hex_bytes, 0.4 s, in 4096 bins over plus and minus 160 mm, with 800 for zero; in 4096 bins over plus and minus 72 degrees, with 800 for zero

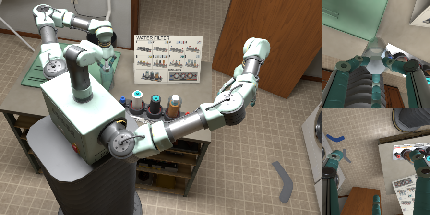R 416 886 828, 0 100 0, -68 0 74, 142, tips 0 -82 147, 71 41 147, -71 41 147. L -191 1071 1119, 0 100 0, 73 0 68, 29, tips 0 22 145, 20 -11 146, -20 -11 146. Base. Camera 1321, 7 78 63, 100 -9 0

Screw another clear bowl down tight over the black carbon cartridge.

8027FB7FF80080080000080080080080080080080080080044C9755B87FF807648E6B800800800800800800800800800800800800
